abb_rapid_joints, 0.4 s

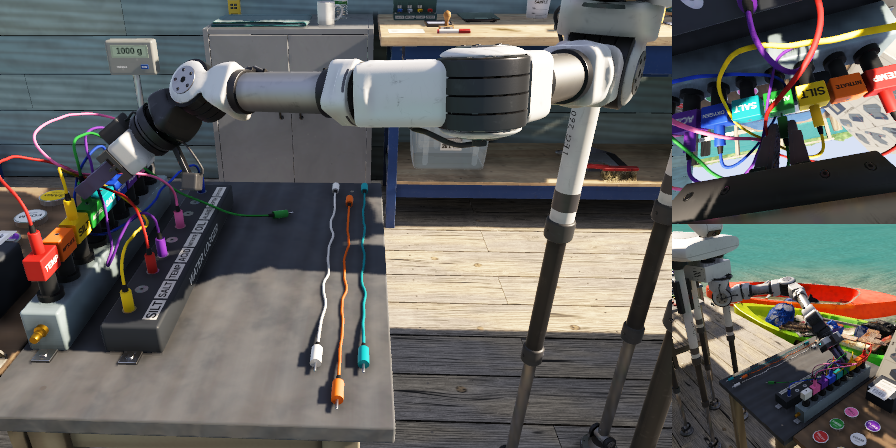R joints -37 97 97 87 -60 -41 -49, 975 -120 153, 75 -26 -61, 33 94 0, 13. Torso joints 628. Base. Camera 862 699 479, -26 -85 -46, -95 30 -1
MoveAbsJ [-36.9,96.7,97.2,87.0,-59.8,-40.8,-49.3], vmax, fine, tool0;
g_MoveTo 12.5;
Set_torso [628.4];
Set_base [0.0,0.0,0.0];

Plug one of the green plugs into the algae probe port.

MoveAbsJ [-36.1,95.9,97.9,85.6,-60.6,-41.0,-47.9], vmax, fine, tool0;
g_MoveTo 0.0;
Set_base [0.1,0.0,0.0];
